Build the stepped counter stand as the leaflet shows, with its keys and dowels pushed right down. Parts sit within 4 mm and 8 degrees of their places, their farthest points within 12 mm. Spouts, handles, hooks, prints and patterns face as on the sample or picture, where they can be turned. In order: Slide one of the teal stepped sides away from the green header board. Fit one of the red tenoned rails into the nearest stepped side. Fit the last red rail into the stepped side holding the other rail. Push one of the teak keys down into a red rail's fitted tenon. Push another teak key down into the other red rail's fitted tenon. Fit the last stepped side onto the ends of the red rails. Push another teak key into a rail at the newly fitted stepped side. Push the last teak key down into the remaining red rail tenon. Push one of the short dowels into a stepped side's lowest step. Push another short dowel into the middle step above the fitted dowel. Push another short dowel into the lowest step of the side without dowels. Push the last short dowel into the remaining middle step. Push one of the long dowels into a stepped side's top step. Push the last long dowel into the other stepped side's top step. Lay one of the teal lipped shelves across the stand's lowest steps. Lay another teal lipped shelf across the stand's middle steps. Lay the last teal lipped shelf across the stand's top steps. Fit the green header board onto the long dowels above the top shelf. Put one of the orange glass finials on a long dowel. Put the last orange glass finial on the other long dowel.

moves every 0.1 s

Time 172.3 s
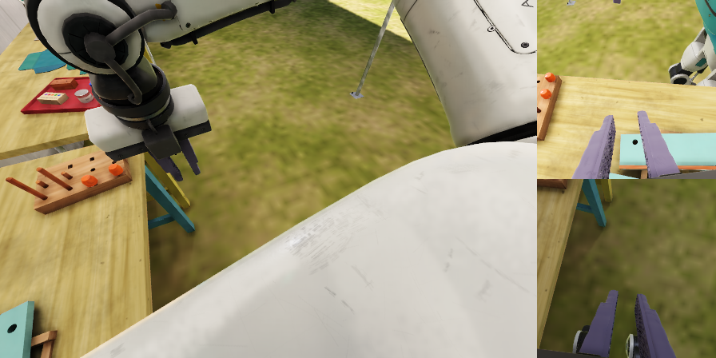C555 R459580307490598519589500545024e534505322 L365560239554573542560501420030e381534158 E469555

B558499482
B562499480
B564499479
L500500501 B565499479
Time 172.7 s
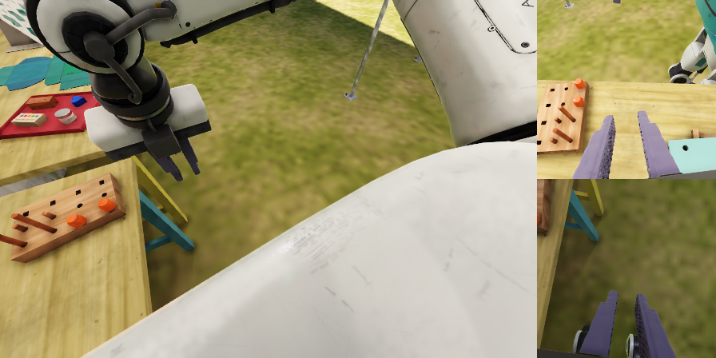C555 R459580307490598519589500545024e535505321 L365560239554573541560500420030e382534157 E469555

B564499479
B561499480
B555499482
L501499498 B548499484
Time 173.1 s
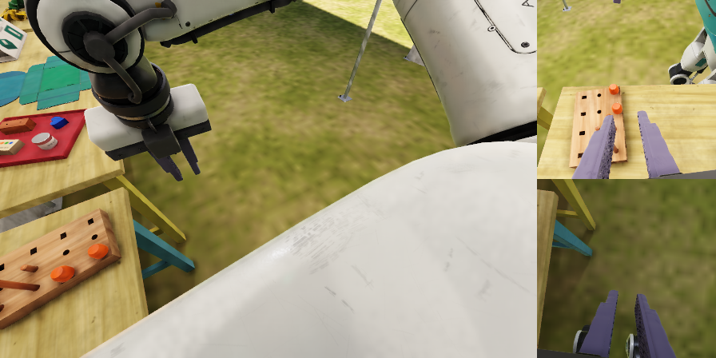C555 R459580307490598519589500545024e535505322 L365561239555573541560500420030e381533158 E469555

B540499487
B530500490
B519500494
hold
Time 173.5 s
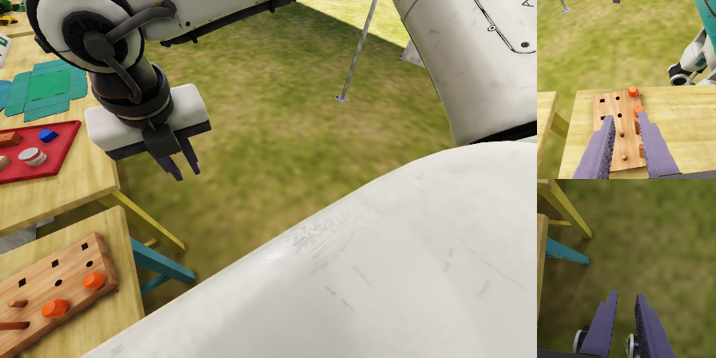C555 R459580307490598519589500545024e534505324 L365560239555573541560500420030e380533160 E469555

hold
hold
hold
hold
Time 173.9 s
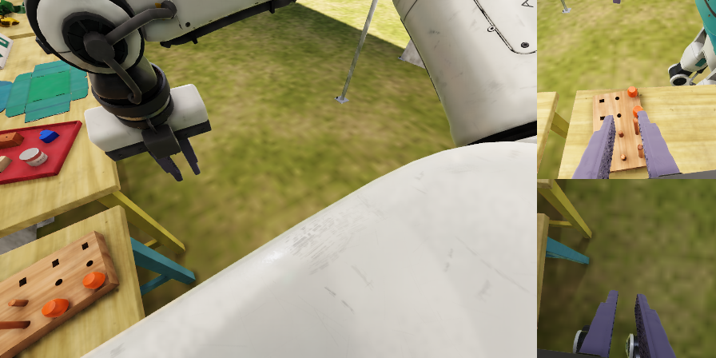C555 R459580307490598519589500545024e534505324 L365560239554573541560500420030e380534161 E469555

hold
L500500500
hold
hold
hold
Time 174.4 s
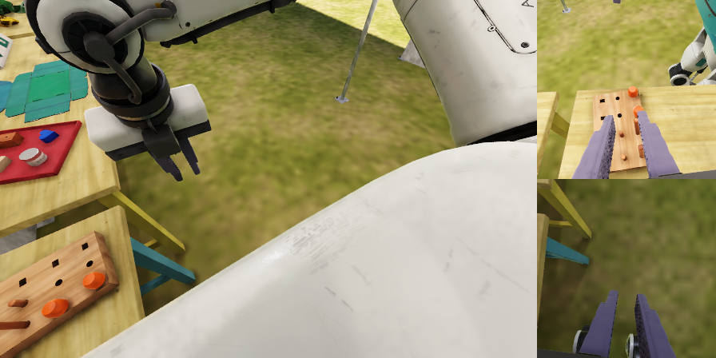C555 R459580307490598519589500545024e534505324 L365560239554573541560500420030e380534161 E469555

E501500
E512499
E535496
E566493
E597489
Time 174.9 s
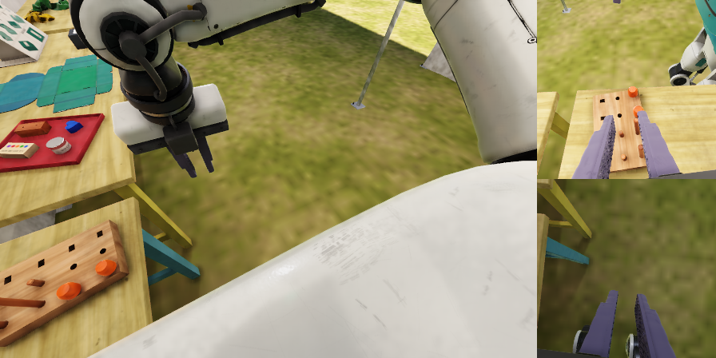C554 R469580311493598520594500534024e545505319 L367561255559573534550500413030e372534176 E476554

E623487
E643484
E654483
E656483
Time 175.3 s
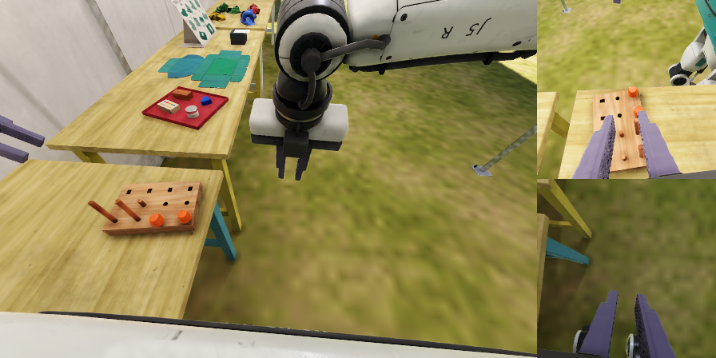C550 R519582313505598521597500476024e587506278 L403562323568573496494500400030e364535254 E509551

E647484
E631485
E606488
E575492
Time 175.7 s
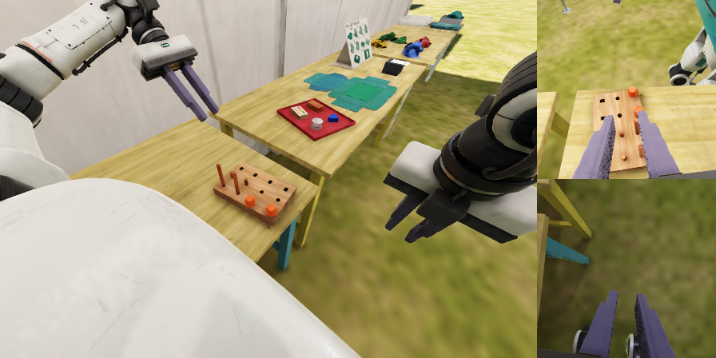C547 R563583286516598514567500426024e600508219 L473563360554573458439500421030e401537325 E543547

hold
hold
hold
hold
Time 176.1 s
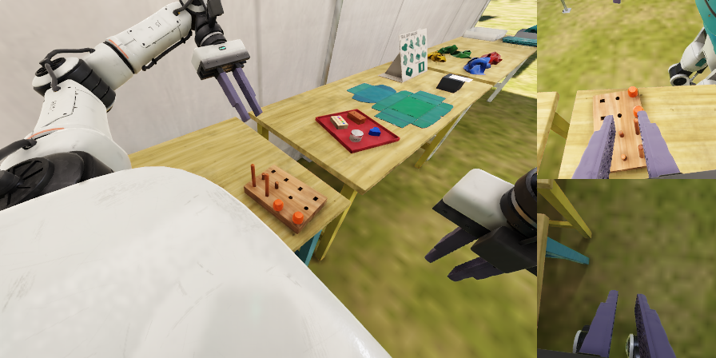C546 R571584276518598512556500417024e597508204 L492564362548573451428500430030e416537338 E551546

hold
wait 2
L502506501502497502504
L505514503504494504500
L507521505505491506500
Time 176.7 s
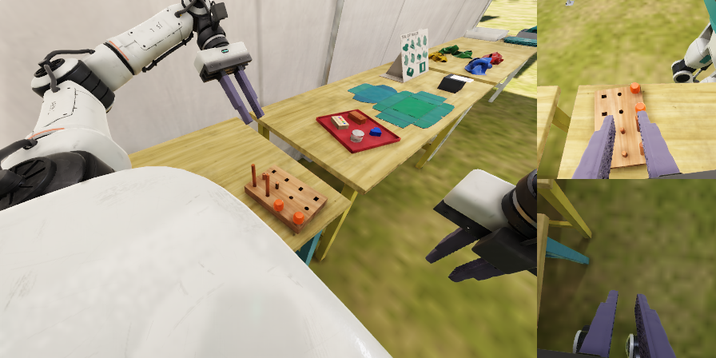C546 R571584276518598512556500417024e597508204 L493567362547576455431500428030e415537337 E552546

L508525507506488507500
L508527507507487508500
L507526507506487509500
L507526506506487509500
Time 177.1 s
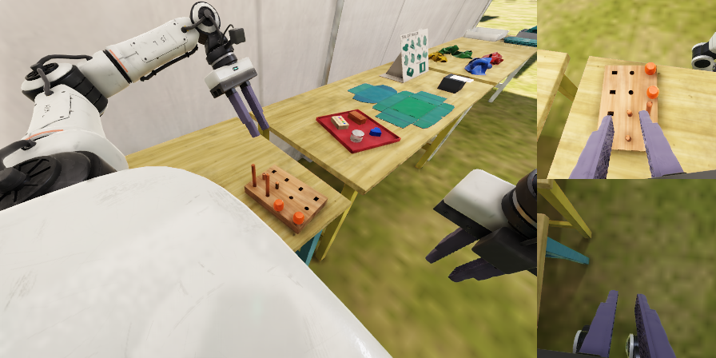C546 R571584276518598512556500417024e597508204 L497578365544585471446500416034e413538335 E552546

L507526506506487509500
L506526505505486510500
L506525505504486510500
L506524504504487510500
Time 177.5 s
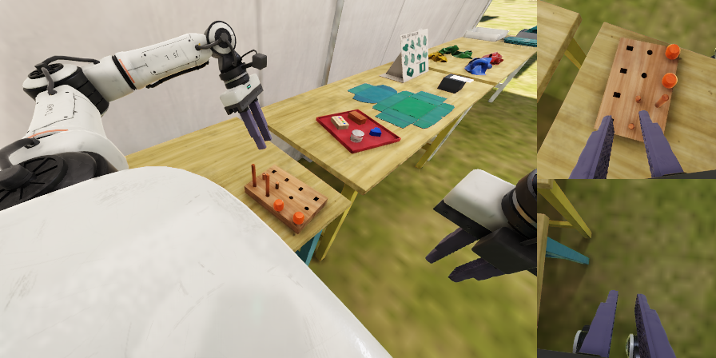C546 R571584276518598512556500417024e597508204 L500589368536593487464500407034e413538336 E552546

L505524503503487510500
L503524502503487511500
L502523502502487511500
L500521501502487511500
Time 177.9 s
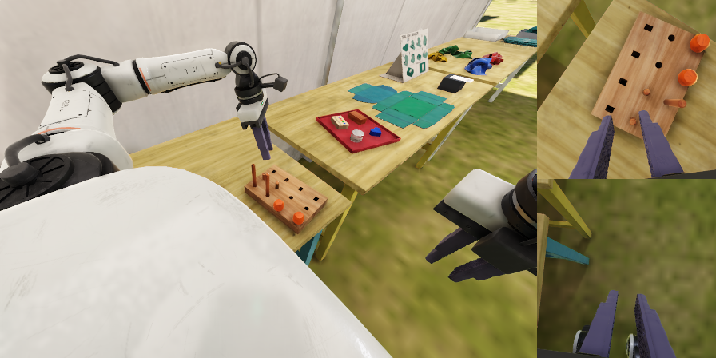C546 R571584276518598512556500417024e597508204 L501600369522598497483500401034e419538339 E552546

L498521501501487511500
L495521500500487511500
L493519499500488510500
L493515499500490508500
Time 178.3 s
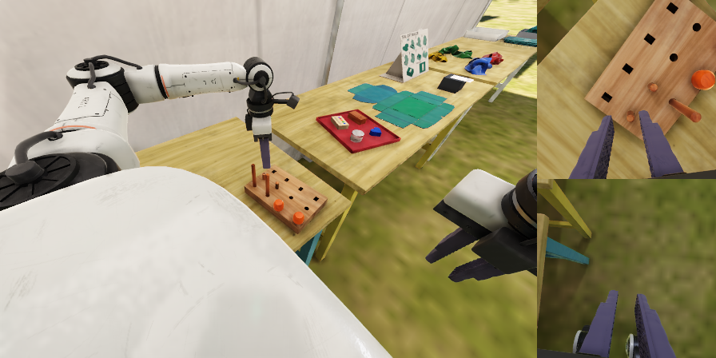C546 R571584276518598512556500417024e597508204 L499609369506600500503500400034e425539343 E552546

L494511499500493506500
L497505499500496503500
hold
L500500500
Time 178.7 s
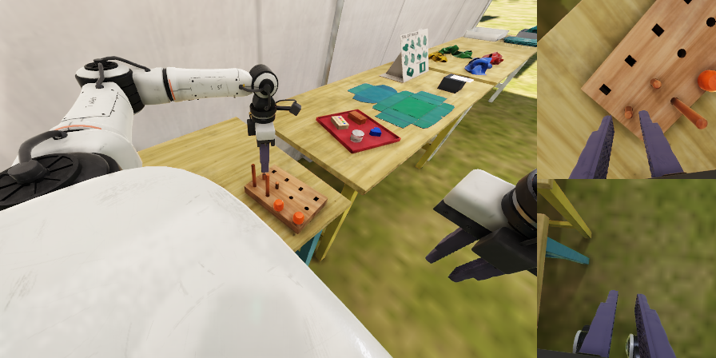C546 R571584276518598512556500417024e597508204 L498612368500600501510501400034e427540344 E552546

hold
L500501500
L500507499
L499514498
L499520498
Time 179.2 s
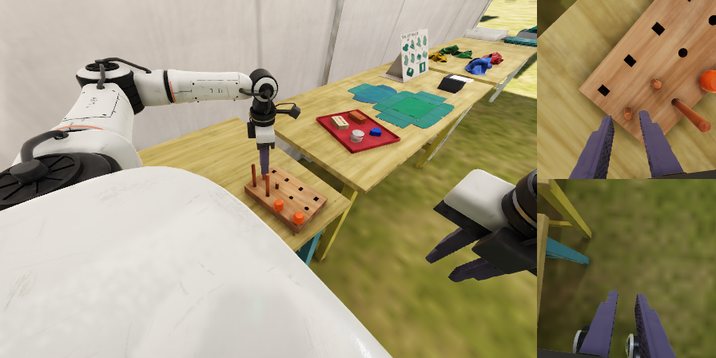C546 R571584276518598512556500417024e597508204 L498615368500600501510501400034e427540344 E552546

L499522499e501500501
L500520500
L500514501
L500508500
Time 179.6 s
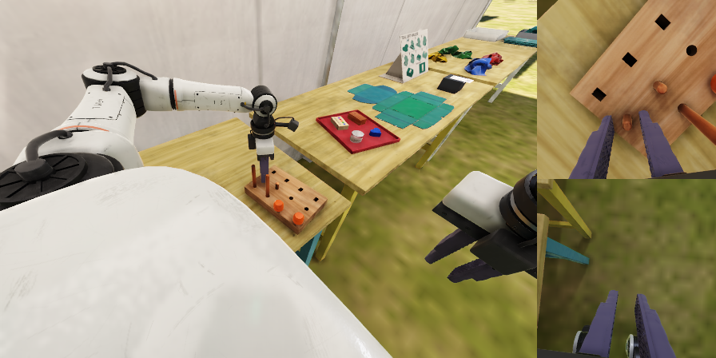C546 R571584276518598512556500417024e597509204 L497624368500600500510500400034e428541344 E552546

hold
hold
L500499499500500500466
hold
L500500500
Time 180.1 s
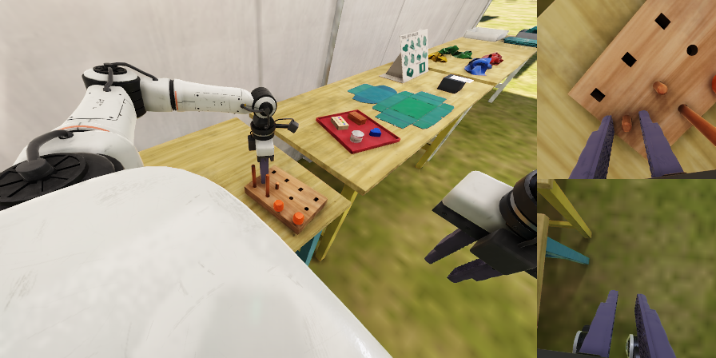C546 R571584276518598512556500417024e597509204 L497624368500600501510501400032e428541344 E552546

hold
hold
hold
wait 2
L500490500
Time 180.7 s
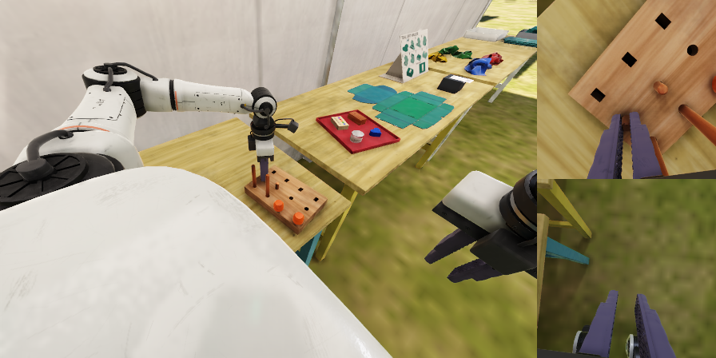C546 R571584276518598512556500417024e597509204 L497624368500600501510501400010e428541344 E552546

L501479500
L503470502500499500500
L507463505500497500500
L511458508500495500500
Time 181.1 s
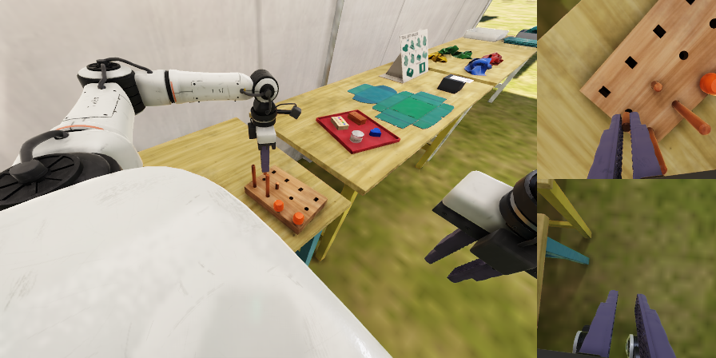C546 R571584276518598512556500417024e597509204 L499612369501600501512501401010e428540344 E552546

L513456509500495500500
L514455509500494501500e518488506
L515455509500494501500e519486506
L515455510500494500500
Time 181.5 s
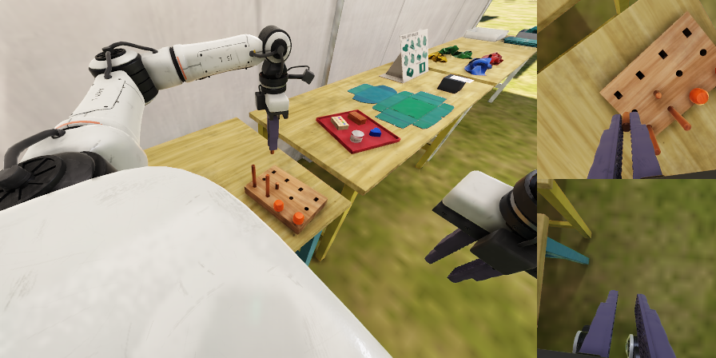C546 R571584276518598512556500417024e597508204 L505592372500600501520501402010e435535346 E552546

L514456509500494500500
L515456508500493500500
L514458508500493500500
L511467507500495500500
